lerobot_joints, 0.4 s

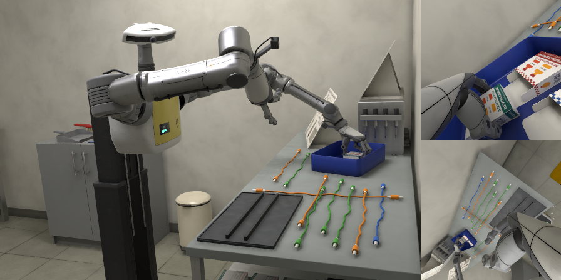R joints 76 83 -64 77 -34 80 -79, 626 -296 437, 6 100 -5, 10 -6 -99, 63, tips 15 28 134, 25 64 135, 5 150 123, -11 65 131. L joints 78 64 -107 62 137 -21 -28, 772 504 23, 6 -4 -100, -96 28 -7, 63, tips 12 -10 134, 27 -89 135, 8 -89 135, -11 -46 60. Torso joints 732. Base. Camera 942 -1515 563, -38 90 -21, 92 38 -7
{"right_j1.pos": 75.7, "right_j2.pos": 83.4, "right_j3.pos": -63.9, "right_j4.pos": 76.8, "right_j5.pos": -34.3, "right_j6.pos": 80.4, "right_j7.pos": -79.2, "right_grip.pos": 60, "right_thumb_x.pos": 14.9, "right_thumb_y.pos": 28.2, "right_thumb_z.pos": 133.9, "right_index_x.pos": 25.0, "right_index_y.pos": 64.3, "right_index_z.pos": 135.1, "right_middle_x.pos": 5.4, "right_middle_y.pos": 149.8, "right_middle_z.pos": 123.4, "right_ring_x.pos": -11.1, "right_ring_y.pos": 64.5, "right_ring_z.pos": 131.4, "left_j1.pos": 78.1, "left_j2.pos": 63.8, "left_j3.pos": -107.5, "left_j4.pos": 62.0, "left_j5.pos": 136.8, "left_j6.pos": -20.5, "left_j7.pos": -27.9, "left_grip.pos": 60, "left_thumb_x.pos": 12.0, "left_thumb_y.pos": -10.1, "left_thumb_z.pos": 133.8, "left_index_x.pos": 27.1, "left_index_y.pos": -88.6, "left_index_z.pos": 135.5, "left_middle_x.pos": 8.3, "left_middle_y.pos": -89.0, "left_middle_z.pos": 134.9, "left_ring_x.pos": -10.9, "left_ring_y.pos": -46.3, "left_ring_z.pos": 60.1, "t1.pos": 732.3, "forward.pos": 0.0, "left.pos": 0.0, "turn_left.pos": 0.0}

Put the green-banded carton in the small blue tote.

{"right_j1.pos": 75.7, "right_j2.pos": 83.4, "right_j3.pos": -63.9, "right_j4.pos": 76.8, "right_j5.pos": -34.2, "right_j6.pos": 80.4, "right_j7.pos": -79.2, "right_grip.pos": 60, "right_thumb_x.pos": 15.1, "right_thumb_y.pos": 28.3, "right_thumb_z.pos": 133.9, "right_index_x.pos": 25.5, "right_index_y.pos": 64.4, "right_index_z.pos": 135.7, "right_middle_x.pos": 5.4, "right_middle_y.pos": 149.7, "right_middle_z.pos": 123.2, "right_ring_x.pos": -11.1, "right_ring_y.pos": 64.6, "right_ring_z.pos": 131.4, "left_j1.pos": 78.1, "left_j2.pos": 63.8, "left_j3.pos": -107.5, "left_j4.pos": 62.0, "left_j5.pos": 136.8, "left_j6.pos": -20.5, "left_j7.pos": -27.8, "left_grip.pos": 62, "left_thumb_x.pos": 12.0, "left_thumb_y.pos": -9.1, "left_thumb_z.pos": 133.8, "left_index_x.pos": 27.1, "left_index_y.pos": -89.6, "left_index_z.pos": 135.5, "left_middle_x.pos": 8.3, "left_middle_y.pos": -89.6, "left_middle_z.pos": 135.5, "left_ring_x.pos": -10.9, "left_ring_y.pos": -46.0, "left_ring_z.pos": 59.8, "t1.pos": 732.3, "forward.pos": 0.0, "left.pos": 0.0, "turn_left.pos": 0.0}
